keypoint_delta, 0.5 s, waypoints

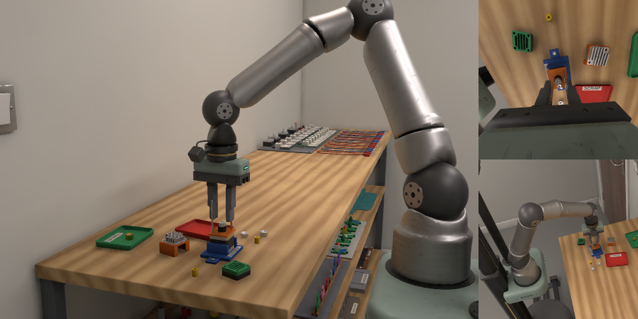R -38 326 1024, 0 100 0, -90 0 45, 28. Camera 414, 0 20 98, 100 0 0

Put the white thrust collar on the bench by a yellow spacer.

R500510500
